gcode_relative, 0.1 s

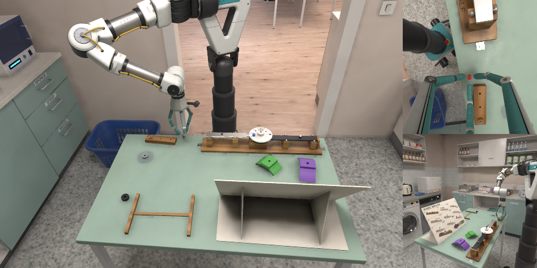R 167 -286 45, 0 0 -100, 44 -90 0, 24, tips 0 -19 199, 16 9 200, -15 9 200. Base. Camera 1171 -495 877, -74 22 -64, 34 94 -7

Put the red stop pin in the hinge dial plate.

G91 G1 X0.6 Y-0.1 Z-3.5 A0.0 B0.0 C0.0 S23.9
